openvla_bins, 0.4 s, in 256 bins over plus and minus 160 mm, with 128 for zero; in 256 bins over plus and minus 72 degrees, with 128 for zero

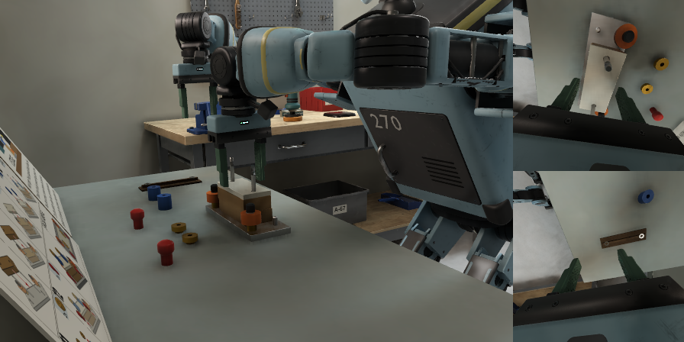R -145 -150 1200, 4 98 22, -89 13 -43, 66. L -27 11 903, 5 97 23, -89 15 -43, 65. Base. Camera 290, -5 -98 -21

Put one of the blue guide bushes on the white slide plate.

111 161 73 128 128 127 101 135 86 107 128 128 128 151 128 128 128
